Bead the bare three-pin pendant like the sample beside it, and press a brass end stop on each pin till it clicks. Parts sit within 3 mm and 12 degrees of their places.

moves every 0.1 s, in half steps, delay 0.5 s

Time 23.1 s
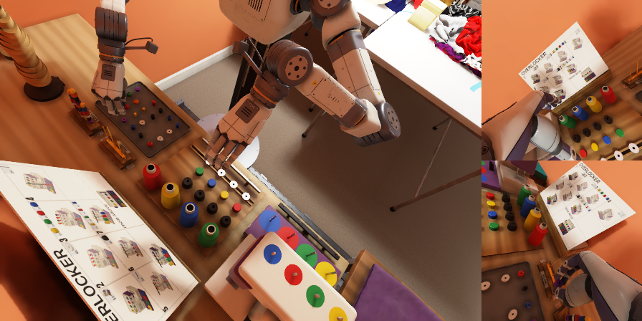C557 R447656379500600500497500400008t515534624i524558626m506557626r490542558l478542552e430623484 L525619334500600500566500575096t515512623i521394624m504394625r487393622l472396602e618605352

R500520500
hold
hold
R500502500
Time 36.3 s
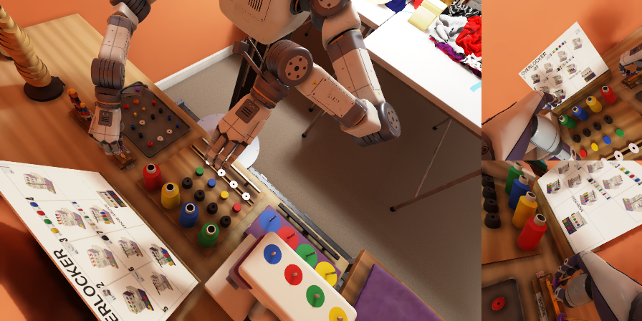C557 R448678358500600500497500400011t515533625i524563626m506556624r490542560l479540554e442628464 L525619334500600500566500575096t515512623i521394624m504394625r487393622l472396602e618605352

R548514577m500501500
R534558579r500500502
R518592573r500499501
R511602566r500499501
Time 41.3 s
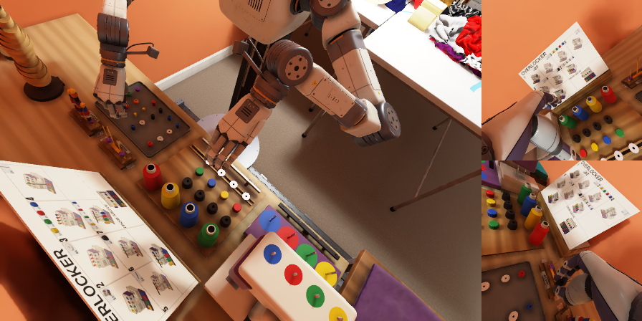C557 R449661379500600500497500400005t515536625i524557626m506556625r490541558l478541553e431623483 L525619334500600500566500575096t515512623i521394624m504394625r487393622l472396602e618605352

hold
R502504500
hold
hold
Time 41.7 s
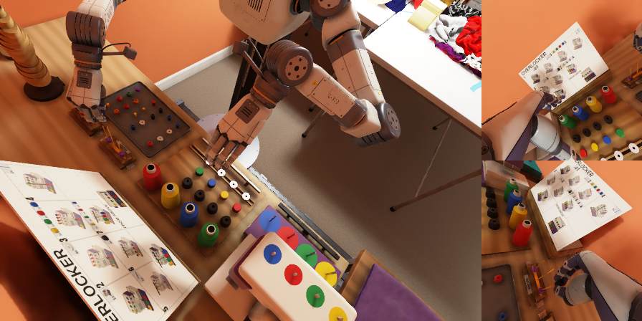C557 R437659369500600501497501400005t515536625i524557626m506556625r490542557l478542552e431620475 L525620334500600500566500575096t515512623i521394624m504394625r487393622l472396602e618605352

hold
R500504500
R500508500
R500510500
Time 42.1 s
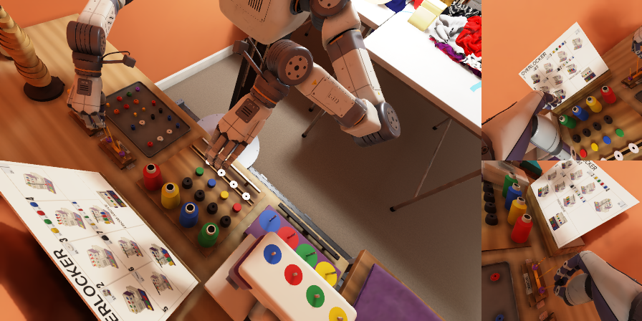C557 R436663369500600500497500400005t515536625i524557626m506556625r490542557l478542552e432621475 L525619334500600500566500575096t515512623i521394624m504394625r487393622l472396602e618605352

R500508500
R500506500
R500506500
R500506500
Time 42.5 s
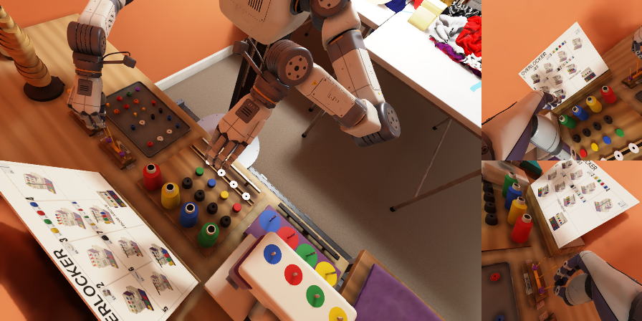C557 R436664369500600500497500400005t515536625i524557626m506556625r490542557l478542552e432621475 L525619334500600500566500575096t515512623i521394624m504394625r487393622l472396602e618605352

R500508500
R500508500
R500508500
hold
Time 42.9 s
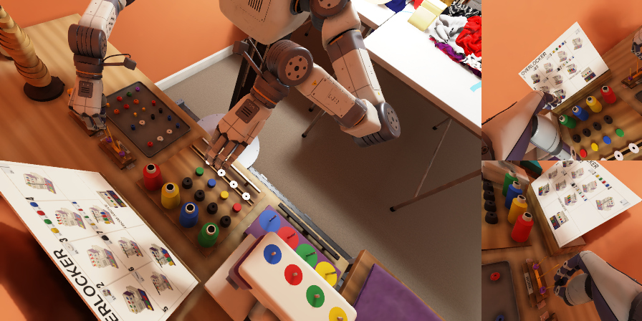C557 R436665369500600500497500400005t515536625i524557626m506556625r490542557l478542552e432622475 L525619334500600500566500575096t515512623i521394624m504394625r487393622l472396602e618605352

hold
hold
R500508500
R500520500
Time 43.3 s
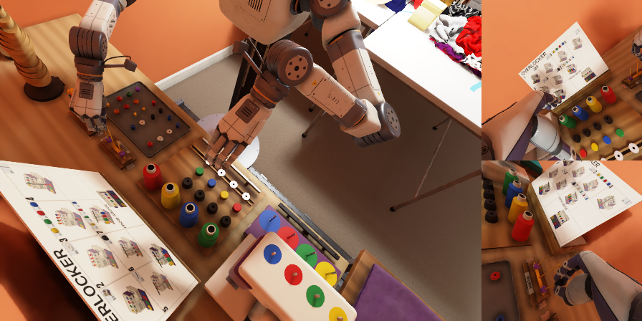C557 R437666369500600500497500400005t515536625i524557626m506556625r490542557l478542552e433623475 L525619334500600500566500575096t515512623i521394624m504394625r487393622l472396602e618605352

R500536502
R500546500
R500554500
R500554500
R500542500
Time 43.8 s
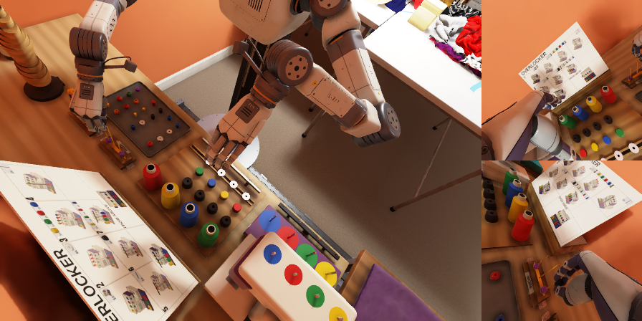C557 R437667369500600500497500400005t515536625i524557626m506556625r490542557l478542552e433623475 L525619334500600500566500575096t515512623i521394624m504394625r487393622l472396602e618605352

R500530500
hold
hold
R500500500
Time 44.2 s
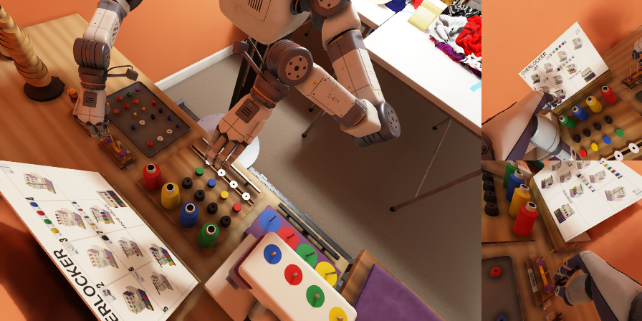C557 R436676369500600500497500400005t515536625i524557626m506556625r490542557l478542552e435626475 L525619334500600500566500575096t515512623i521394624m504394625r487393622l472396602e618605352

hold
hold
R500498500t501504499i499498499m500498499
R500496500t500501500i500499500m500499500
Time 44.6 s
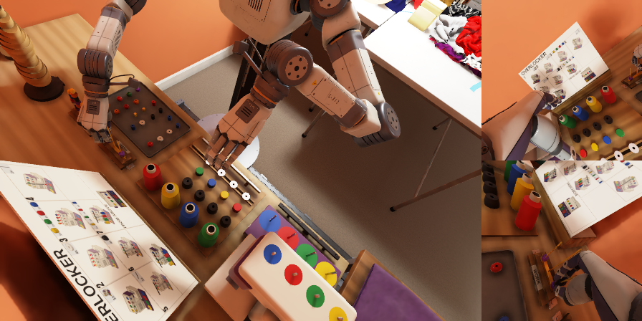C557 R436682369500600500497500400005t515536625i524557626m506556625r490542557l478542552e437628475 L525619334500600500566500575096t515512623i521394624m504394625r487393622l472396602e618605352

R500486500t500498500i500502500m500502500
R500474500t500496500i500504500m500505500
R500448500t500492499i500509499m500509499r500500502l500500502
R500426500t500494500m500507500l501498503e478470501
R500404500i500504500r500499506l500499502
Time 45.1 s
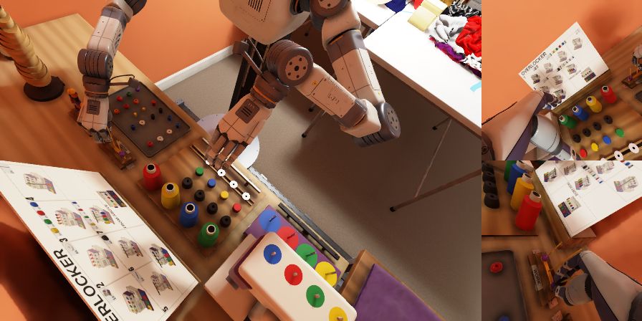C557 R437682369500600500497500400006t515536625i524557626m506556625r490542557l478542552e437628475 L525619334500600500566500575096t515512623i521394624m504394625r487393622l472396602e618605352

R502396502r500500504l501498503
R514402516r500500503l501498503
R532420535r500500502
R551462557i499499500r500500502l500500502
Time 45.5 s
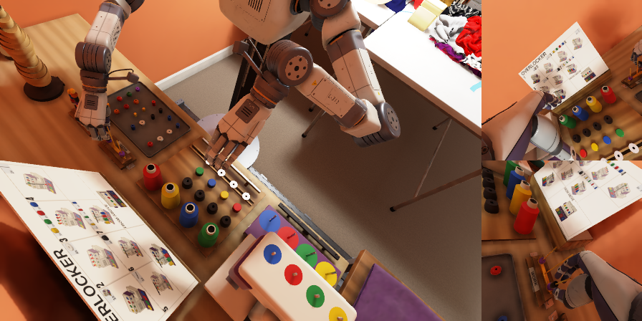C557 R436675369500600500497500400018t515530624i524564625m506563625r490542558l478541553e436627475 L525619334500600500566500575096t515512623i521394624m504394625r487393622l472396602e618605352

R561502573
R562538579r500499501l500500501
R560554577r500499501l500500501
R558562577
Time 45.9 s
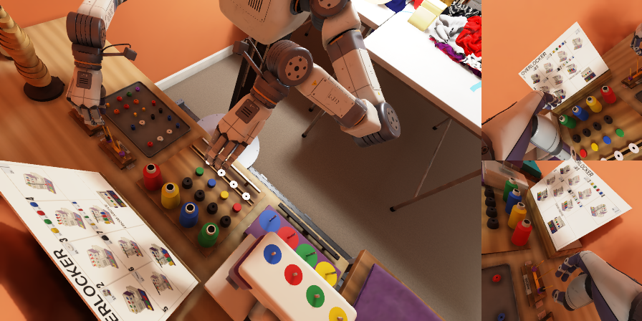C557 R438656371500600500497500400022t514528625i524566626m506565625r490541563l479538557e431620476 L525620334500600500566500575096t515512623i521394624m504394625r487393622l472396602e618605352

R556562574r500500501e511524566
R555564572
R551570568
R536576547
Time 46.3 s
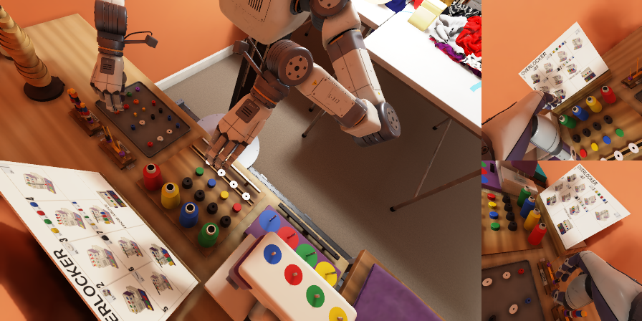C557 R450657385500600500496500400022t514528625i523565626m506565625r490541565l479538558e429622486 L525619334500600500566500575096t515512623i521394624m504394625r487393622l472396602e618605352

R521580527
R507564509
R502544502
R500520500
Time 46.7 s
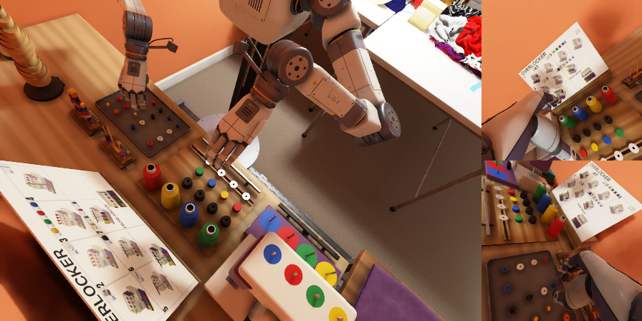C557 R461669399500600500497500400022t514528625i523565626m506565625r490540566l479539559e432627500 L525619334500600500566500575096t515512623i521394624m504394625r487393622l472396602e618605352

R500508500
hold
hold
hold
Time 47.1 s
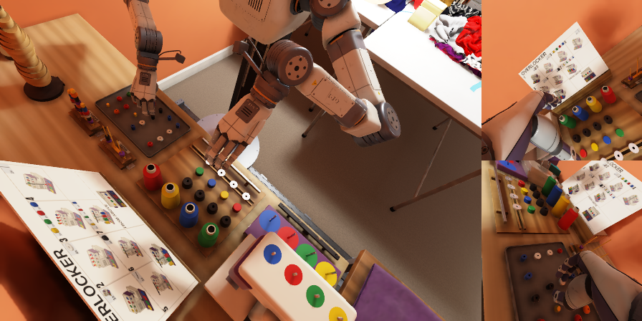C557 R465683405500600500497500400022t514528625i523565626m506565625r490541566l479539559e436632506 L525619334500600500566500575096t515512623i521394624m504394625r487393622l472396602e618605352

R500514500
R500530500
R500538502
R500532500
R500524500
R502516498
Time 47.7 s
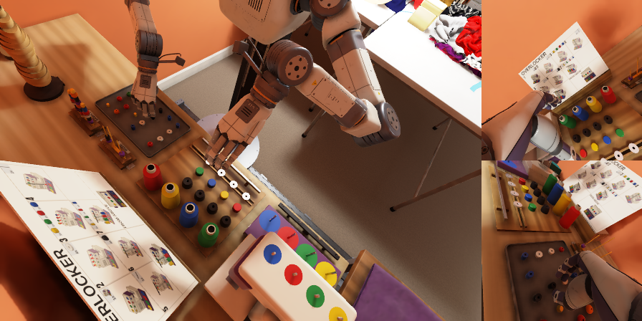C557 R465685404500600500497500400022t514528625i523565626m506565625r490541566l479539559e437633507 L525619334500600500566500575096t515512623i521394624m504394625r487393622l472396602e618605352

R500508500
hold
hold
hold
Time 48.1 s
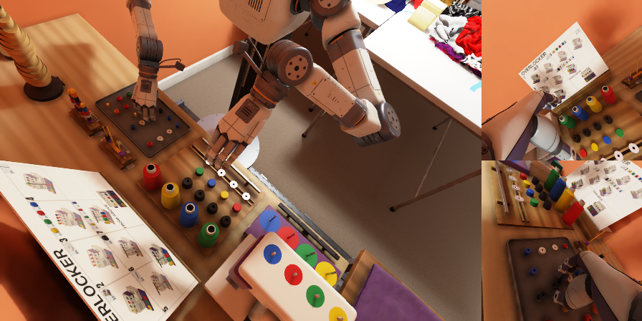C557 R465691405500600501497501400022t514528625i523565626m506565625r490541566l479539559e438635507 L525619334500600500566500575096t515512623i521394624m504394625r487393622l472396602e618605352

Rt501506500i500494500m500495500
hold
Rt500506500i500493500m500495500
Rt500506500i500493500m500495500
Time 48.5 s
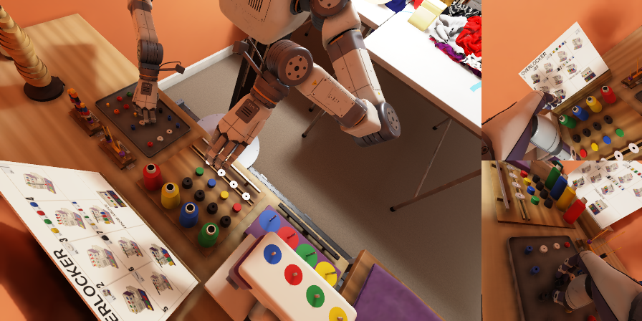C557 R465693405500600500497500400022t514528625i523565626m506565625r490541566l479539559e439636507 L525619334500600500566500575096t515512623i521394624m504394625r487393622l472396602e618605352

Rt500506499i500493499m500495500
Rt500501499i500498499m500495500
Rt500502499i500498499m500499500
Rt501508498i499495499m500499499r500500499
Rt501510498i499494499r500500497l501501498
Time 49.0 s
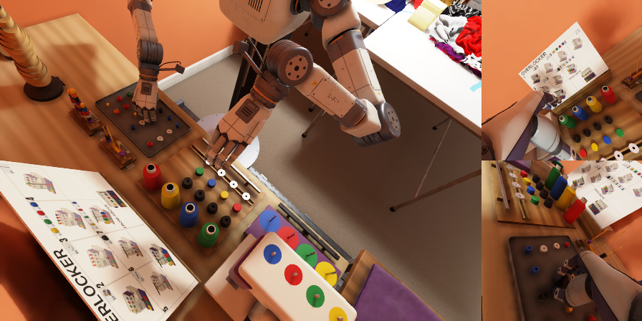C557 R465693405500600500497500400011t515534625i523559626m506560625r490541566l479539559e439636507 L525619334500600500566500575096t515512623i521394624m504394625r487393622l472396602e618605352

Rt501508498
R500500500i499495498m500497498r500500497l501500497
R500490500t502506498r500500497l500500498
R500474500m500497499
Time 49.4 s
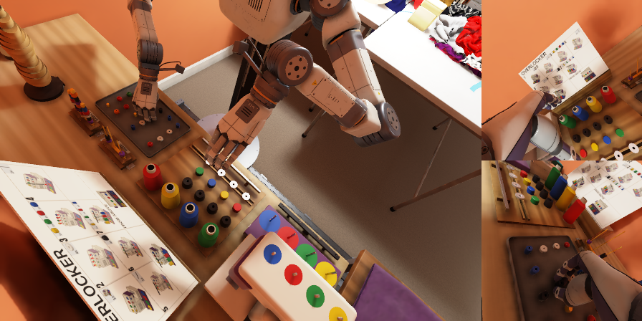C557 R465693405500600500497500400007t514534625i524556626m506556626r490541566l479539559e439636507 L525619334500600500566500575096t515512623i521394624m504394625r487393622l472396602e618605352

R500446498
R499424492t502507498m500498499r499501498l500501499
R494414469e475474464
R490416444
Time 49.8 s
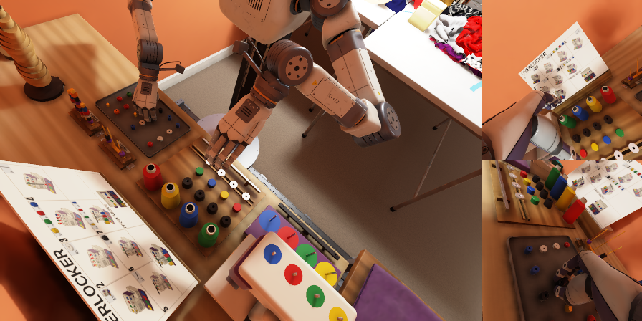C557 R465693405500600500497500400005t514536625i524555626m506557625r490541563l479539557e439636507 L525619334500600500566500575096t515512623i521394624m504394625r487393622l472396602e618605352

R487424421
R484432411
R483436407
R483436405
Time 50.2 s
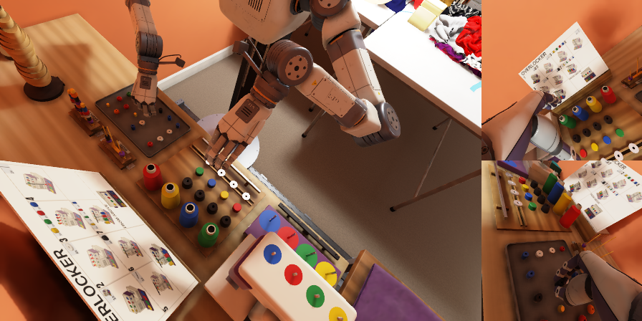C557 R465684404500600500497500400005t514536624i524555626m506557625r490541561l479540555e437633506 L525619334500600500566500575096t515512623i521394624m504394625r487393622l472396602e618605352

R483438407
R478442408
R464456406
R451480413t503507498
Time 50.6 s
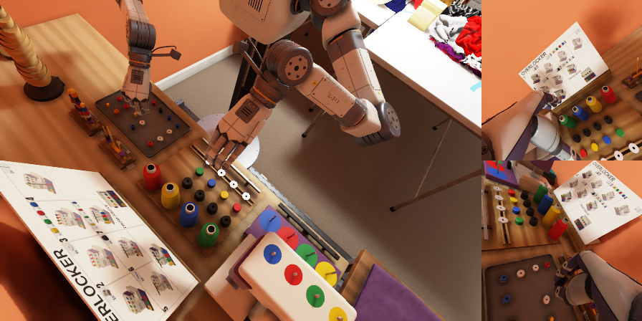C557 R462669391500600501497501400005t514536624i524555626m507557625r490541560l478540554e434629492 L525620334500600500566500575096t515512623i521394624m504394625r487393622l472396602e618605352

R454518435t503508498
R465550459t503509498i498495498m500497499l500500499
R482556483i498494498r500501499
R493542495r500501498l500501498
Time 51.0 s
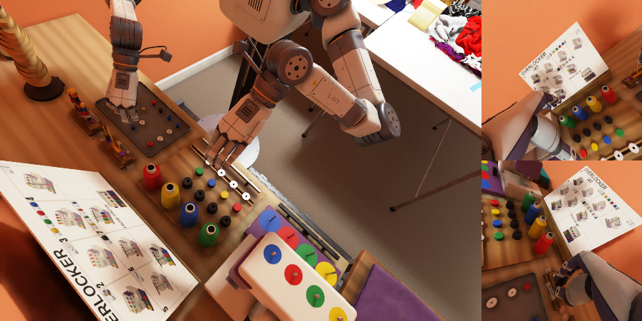C557 R458656372500600501497501400005t514536624i524555626m507557625r490541560l478540554e434624474 L525619334500600500566500575096t515512623i521394624m504394625r487393622l472396602e618605352

R500520500
hold
hold
hold
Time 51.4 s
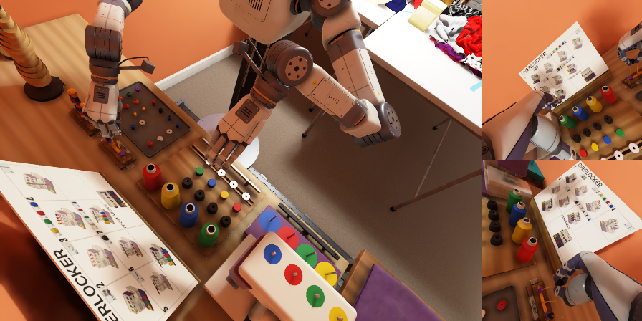C557 R451656359500600501497501400005t515536624i524555626m507557625r490541560l478540554e437621463 L525620334500600500566500575096t515512623i521394624m504394625r487393622l472396602e618605352

R500502500
R500504500
R500506500
R500508500
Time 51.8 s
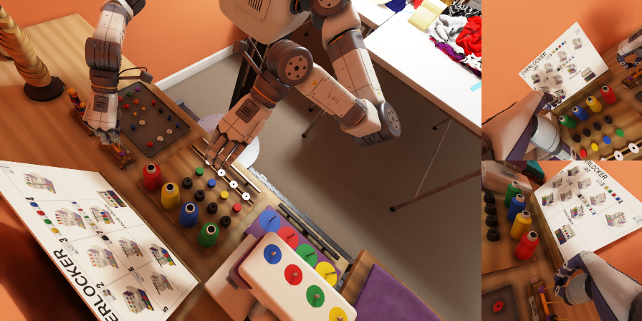C557 R449663358500600500497500400005t515536625i524556626m507557625r490542558l478541552e439623463 L525619334500600500566500575096t515512623i521394624m504394625r487393622l472396602e618605352

R500508500
R500508500
R500506500
R500506502
R500506502
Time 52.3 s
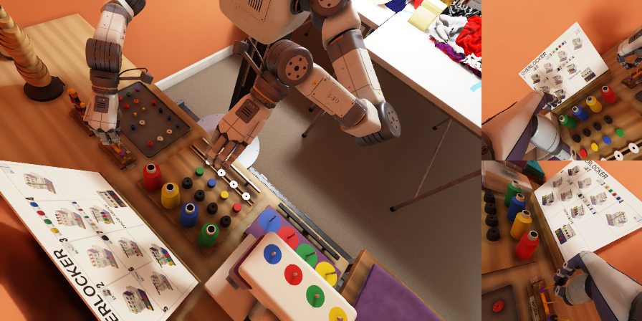C557 R449664358500600500497500400005t515536625i524556626m507557625r490542558l478541552e439623463 L525619334500600500566500575096t515512623i521394624m504394625r487393622l472396602e618605352

R500508500
R500508500
R500506500
hold
